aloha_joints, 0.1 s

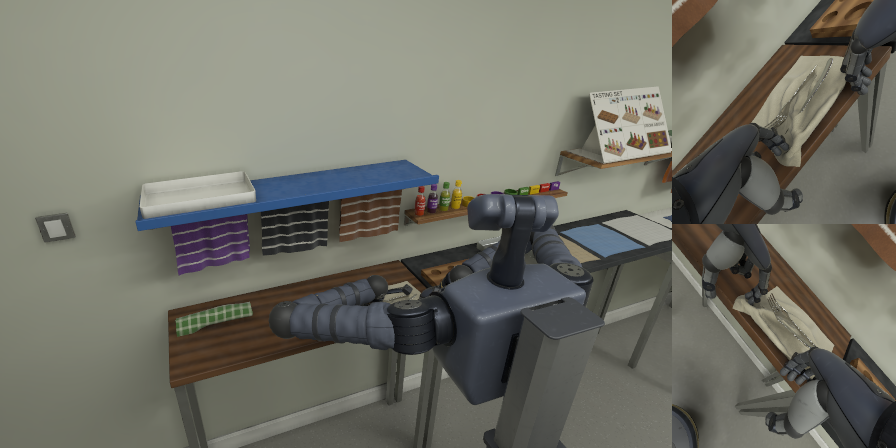R joints 88 36 -112 129 41 -68 88, 407 -59 872, -10 -1 -99, 93 34 -10, 57, tips 15 11 124, 21 83 125, 4 82 125, -12 84 122, -28 85 109. L joints 69 51 -89 127 42 -71 67, 447 132 874, -10 1 -100, -96 27 10, 58, tips 15 -10 124, 24 -83 125, 6 -83 125, -10 -40 66, -21 -39 59. Torso joints 684. Base. Camera -568 616 1816, 84 -29 -45, -32 -95 -1
[1.208, 0.886, -1.546, 2.213, 0.740, -1.242, 1.162, 0.60, 0.015, -0.010, 0.124, 0.024, -0.083, 0.125, 0.006, -0.083, 0.125, -0.010, -0.040, 0.066, -0.021, -0.039, 0.059, 1.540, 0.622, -1.949, 2.259, 0.721, -1.186, 1.530, 0.59, 0.015, 0.011, 0.124, 0.021, 0.083, 0.125, 0.004, 0.082, 0.125, -0.012, 0.084, 0.122, -0.028, 0.085, 0.109, 0.684, 0.000, 0.000, 0.000]

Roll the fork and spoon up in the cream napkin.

[1.206, 0.882, -1.550, 2.205, 0.751, -1.242, 1.157, 0.59, 0.015, -0.011, 0.124, 0.024, -0.082, 0.125, 0.006, -0.084, 0.126, -0.010, -0.040, 0.065, -0.021, -0.039, 0.059, 1.541, 0.622, -1.948, 2.258, 0.723, -1.186, 1.529, 0.59, 0.015, 0.011, 0.124, 0.021, 0.083, 0.125, 0.004, 0.083, 0.125, -0.012, 0.083, 0.122, -0.028, 0.086, 0.109, 0.684, 0.000, 0.000, 0.001]
